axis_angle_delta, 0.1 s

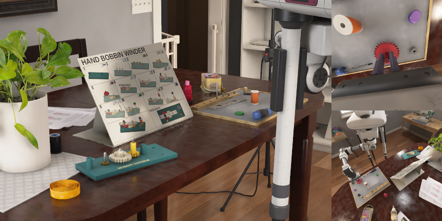R 659 -191 43, 1 0 -100, 50 -87 0, 16. Base. Camera -1139 999 583, 90 -35 -27, -37 -93 -1

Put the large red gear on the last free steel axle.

position: 0.0 0.0 0.0; rotation: -0.51 -0.85 0.12 0.1; gripper: 0.0
base: 0.0 0.0 0.0
